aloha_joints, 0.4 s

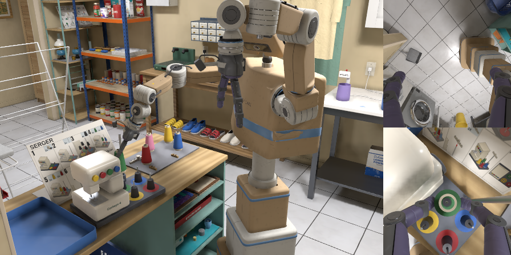R joints 91 10 -108 55 -61 -15 -119, 607 -219 214, 47 -13 -87, -26 -97 0, 32, tips 0 -24 145, 0 24 146. L joints 169 14 145 70 56 95 -71, 329 462 613, 0 0 -100, 0 -100 0, 126, tips 0 75 146, 0 -74 147. Torso joints 605. Base. Camera 609 1259 906, -21 -91 -37, -97 23 -2
[2.941, 0.239, 2.535, 1.217, 0.984, 1.658, -1.231, 1.00, 0.000, 0.075, 0.146, 0.000, -0.074, 0.147, 1.587, 0.182, -1.888, 0.967, -1.070, -0.262, -2.081, 0.25, 0.000, -0.024, 0.145, 0.000, 0.024, 0.146, 0.605, 0.000, 0.000, 0.000]

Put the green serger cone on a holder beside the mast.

[2.941, 0.239, 2.536, 1.216, 0.984, 1.658, -1.231, 1.00, 0.000, 0.075, 0.146, 0.000, -0.074, 0.147, 1.542, 0.175, -1.907, 0.944, -1.022, -0.276, -2.092, 0.14, 0.000, 0.005, 0.131, 0.000, -0.021, 0.121, 0.605, 0.000, 0.000, 0.000]
